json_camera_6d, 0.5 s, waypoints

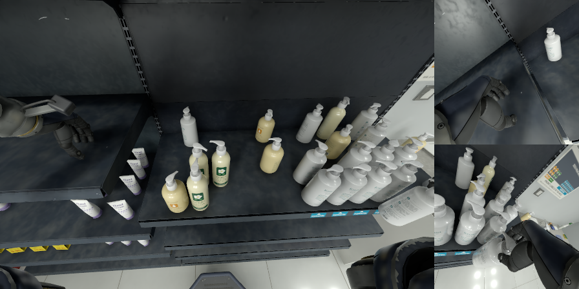R 605 132 439, 0 67 74, 45 -66 60, 24, tips 17 28 124, 22 68 125, 3 66 125, -12 61 122, -28 62 110. L -359 5 436, 0 69 72, 22 70 -67, 48, tips 15 -15 124, 21 -78 125, 4 -78 125, -13 -78 121, -27 -81 109. Base. Camera 594, 0 -69 -72
{"right": {"position": [0.605, 0.132, 0.439], "rotation": [-0.893, -0.332, 0.305, 0.451, -0.661, 0.599], "gripper": 0.024, "thumb": [0.017, 0.028, 0.124], "index": [0.022, 0.068, 0.125], "middle": [0.003, 0.066, 0.125], "ring": [-0.012, 0.061, 0.122], "little": [-0.028, 0.062, 0.110]}, "left": {"position": [-0.359, 0.005, 0.436], "rotation": [0.974, -0.166, 0.152, 0.225, 0.704, -0.674], "gripper": 0.048, "thumb": [0.015, -0.015, 0.124], "index": [0.021, -0.078, 0.125], "middle": [0.004, -0.078, 0.125], "ring": [-0.013, -0.078, 0.121], "little": [-0.027, -0.081, 0.109]}, "base": [0.000, 0.000, 0.000]}

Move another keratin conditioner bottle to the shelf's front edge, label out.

{"right": {"position": [0.607, 0.130, 0.438], "rotation": [-0.790, -0.450, 0.417, 0.613, -0.586, 0.530], "gripper": 0.009, "thumb": [0.021, 0.068, 0.105], "index": [0.020, 0.041, 0.115], "middle": [0.005, 0.051, 0.118], "ring": [-0.012, 0.061, 0.122], "little": [-0.028, 0.062, 0.110]}, "left": {"position": [-0.359, 0.005, 0.436], "rotation": [0.974, -0.168, 0.150, 0.225, 0.703, -0.674], "gripper": 0.048, "thumb": [0.015, -0.016, 0.124], "index": [0.021, -0.079, 0.125], "middle": [0.004, -0.078, 0.125], "ring": [-0.013, -0.078, 0.121], "little": [-0.027, -0.080, 0.109]}, "base": [0.000, 0.000, 0.000]}
